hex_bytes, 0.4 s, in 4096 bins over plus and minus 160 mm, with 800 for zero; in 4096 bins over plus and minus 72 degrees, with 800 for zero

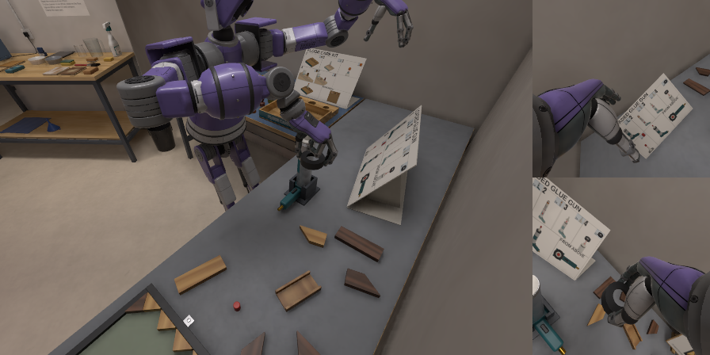R 119 419 546, 0 100 0, 92 0 -39, 60, tips 15 9 124, 24 84 126, 6 84 125, -10 43 56. L 379 213 892, 0 100 0, -74 0 68, 96, tips 15 12 123, 21 -106 124, 4 -106 125, -13 -107 122. Base. Camera 1546, -2 67 74, 100 3 0

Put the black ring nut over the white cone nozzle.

C037585D67FC7FF5C08878038487F27FD7DE7F68007DC7F4800800800800800800800800800000800800800800800800800800800800800800800800800
